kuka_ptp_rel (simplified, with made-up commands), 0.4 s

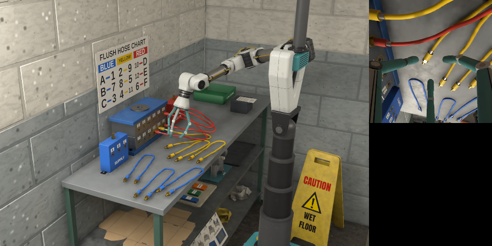R joints 72 27 -96 99 73 -58 -90, 572 56 71, 8 35 -93, -96 27 2, 58, tips 0 -35 200, 31 18 200, -31 18 200. Torso joints 498. Base. Camera -649 1847 1027, 50 -78 -38, -84 -54 1

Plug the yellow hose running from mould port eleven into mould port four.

PTP_REL {A1 -1.00, A2 -0.12, A3 -0.41, A4 -0.77, A5 -1.04, A6 1.25, A7 -0.37}
GRIP(49.4)
SET_thumb({thumb_x 0.0, thumb_y 4.9, thumb_z 0.0})
SET_index({index_x -4.8, index_y -3.0, index_z 0.0})
SET_middle({middle_x 5.4, middle_y -2.3, middle_z -0.1})
